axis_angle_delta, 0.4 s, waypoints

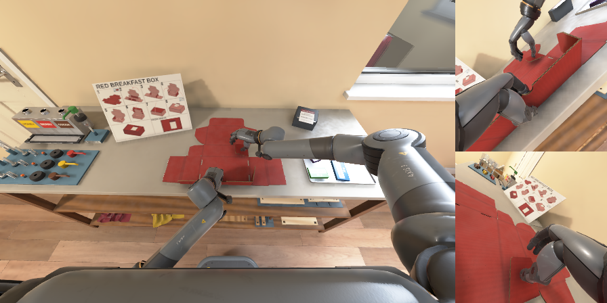R 653 -51 46, 19 27 -94, 56 76 33, 43, tips 16 16 124, 26 75 125, 6 75 125, -15 75 121. L 451 42 22, 12 -2 -99, -97 19 -12, 0, tips 17 -39 122, 24 -54 123, 6 -52 123, -13 -49 119. Base. Head 0 52. Camera 123 0 669, 62 0 -79, 0 -100 0

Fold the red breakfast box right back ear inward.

right position: 0.0 0.2 0.2; rotation: -0.62 0.40 -0.68 1.8; gripper: 3.8; thumb: 0.0 0.5 0.0; index: 0.0 -0.2 0.0; middle: 0.0 -0.1 0.0; ring: 0.0 -0.2 0.0
left position: -0.1 0.1 -0.9; rotation: 0.13 0.99 0.01 0.9; thumb: 0.4 -2.7 -1.3; index: -0.2 2.1 -1.2; middle: 0.0 1.0 -0.5; ring: 0.0 0.2 -0.1
base: 0.0 0.0 0.0
